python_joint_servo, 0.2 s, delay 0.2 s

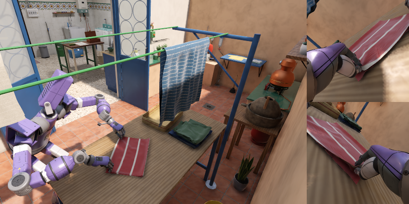R joints 100 55 -67 112 49 -49 35, 608 -134 22, 26 13 -96, 85 44 29, 0, tips 18 50 120, 24 57 126, 4 53 124, -12 51 122. L joints 100 63 -70 125 34 -59 59, 568 172 21, 29 -7 -95, -93 21 -30, 0, tips 18 -49 121, 22 -58 126, 5 -51 123, -13 -51 121. Torso joints 262. Base. Camera 1040 -853 995, -18 85 -50, 97 22 4
right.servo_j([1.748, 0.953, -1.161, 1.951, 0.851, -0.864, 0.607])
right.gripper.move(0.000)
right.move_thumb(0.018, 0.050, 0.120)
right.move_index(0.024, 0.057, 0.126)
right.move_middle(0.004, 0.053, 0.124)
right.move_ring(-0.012, 0.051, 0.122)
left.servo_j([1.746, 1.092, -1.223, 2.184, 0.596, -1.031, 1.025])
left.gripper.move(0.000)
left.move_thumb(0.018, -0.049, 0.121)
left.move_index(0.022, -0.058, 0.126)
left.move_middle(0.005, -0.051, 0.123)
left.move_ring(-0.013, -0.051, 0.121)
torso.move(0.262)
base.move(0.000, 0.000, 0.000)

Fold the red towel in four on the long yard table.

right.servo_j([1.747, 0.962, -1.159, 1.962, 0.854, -0.865, 0.609])
right.gripper.move(0.013)
right.move_thumb(0.015, 0.029, 0.124)
right.move_index(0.020, 0.062, 0.125)
right.move_middle(0.004, 0.063, 0.125)
right.move_ring(-0.012, 0.062, 0.122)
left.servo_j([1.751, 1.093, -1.222, 2.191, 0.609, -1.043, 1.023])
left.gripper.move(0.014)
left.move_thumb(0.015, -0.029, 0.124)
left.move_index(0.020, -0.062, 0.125)
left.move_middle(0.004, -0.063, 0.126)
left.move_ring(-0.013, -0.062, 0.121)
